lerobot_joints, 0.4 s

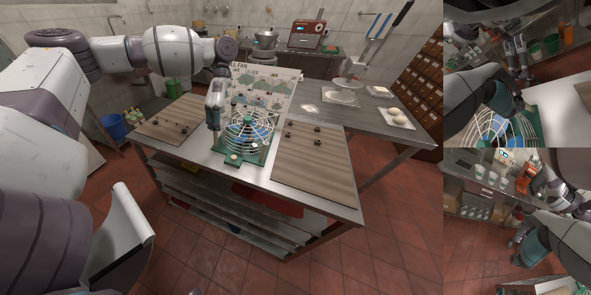R joints 167 53 -136 89 -46 115 32, 620 -439 284, 0 0 -100, -100 9 0, 36, tips 21 30 153, 30 86 155, 6 86 155. L joints 142 74 -111 104 129 -101 -112, 545 424 143, 0 -1 -100, 80 60 0, 15, tips 27 -40 152, 32 -77 155, 5 -73 153. Torso joints 363. Base. Head 45 45. Camera 216 58 495, 50 50 -70, 71 -71 0
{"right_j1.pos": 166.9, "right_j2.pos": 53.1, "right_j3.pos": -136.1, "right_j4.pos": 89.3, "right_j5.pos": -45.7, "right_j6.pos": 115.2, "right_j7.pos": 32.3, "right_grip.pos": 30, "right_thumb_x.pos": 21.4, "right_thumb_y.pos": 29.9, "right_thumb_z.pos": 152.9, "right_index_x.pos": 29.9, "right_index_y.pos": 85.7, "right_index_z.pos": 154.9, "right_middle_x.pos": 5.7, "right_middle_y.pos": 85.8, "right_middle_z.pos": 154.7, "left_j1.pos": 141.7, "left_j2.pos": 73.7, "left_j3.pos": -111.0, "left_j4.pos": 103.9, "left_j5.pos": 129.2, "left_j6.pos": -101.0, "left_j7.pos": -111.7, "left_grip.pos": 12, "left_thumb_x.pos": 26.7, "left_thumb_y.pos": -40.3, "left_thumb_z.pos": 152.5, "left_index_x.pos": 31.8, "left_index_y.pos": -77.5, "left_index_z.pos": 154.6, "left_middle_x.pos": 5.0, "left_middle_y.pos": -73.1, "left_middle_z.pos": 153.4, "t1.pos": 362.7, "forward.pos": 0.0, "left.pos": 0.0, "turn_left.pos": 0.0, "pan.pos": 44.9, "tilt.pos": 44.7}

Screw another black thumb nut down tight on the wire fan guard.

{"right_j1.pos": 166.9, "right_j2.pos": 53.1, "right_j3.pos": -136.2, "right_j4.pos": 89.4, "right_j5.pos": -45.7, "right_j6.pos": 115.2, "right_j7.pos": 32.3, "right_grip.pos": 30, "right_thumb_x.pos": 20.7, "right_thumb_y.pos": 30.2, "right_thumb_z.pos": 153.0, "right_index_x.pos": 30.0, "right_index_y.pos": 85.8, "right_index_z.pos": 155.0, "right_middle_x.pos": 5.6, "right_middle_y.pos": 85.6, "right_middle_z.pos": 154.7, "left_j1.pos": 142.0, "left_j2.pos": 72.2, "left_j3.pos": -111.9, "left_j4.pos": 103.9, "left_j5.pos": 128.1, "left_j6.pos": -103.6, "left_j7.pos": -116.9, "left_grip.pos": 0, "left_thumb_x.pos": 19.3, "left_thumb_y.pos": -68.9, "left_thumb_z.pos": 141.0, "left_index_x.pos": 29.6, "left_index_y.pos": -54.5, "left_index_z.pos": 145.1, "left_middle_x.pos": 6.3, "left_middle_y.pos": -65.7, "left_middle_z.pos": 149.8, "t1.pos": 363.5, "forward.pos": 0.0, "left.pos": 0.0, "turn_left.pos": 0.0, "pan.pos": 44.8, "tilt.pos": 44.7}
